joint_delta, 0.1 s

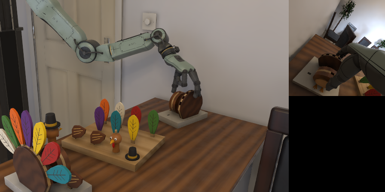R joints -3 39 72 -27 -74 37, 832 -35 128, 11 -8 -99, 81 -56 14, 111, tips 19 -9 149, 30 121 150, 8 121 150, -13 49 80. Torso joints 635. Camera 925 -1183 477, -22 92 -32, 97 24 4

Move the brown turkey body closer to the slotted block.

R500495490498515508500t500500500i500500500m500500500r500500500
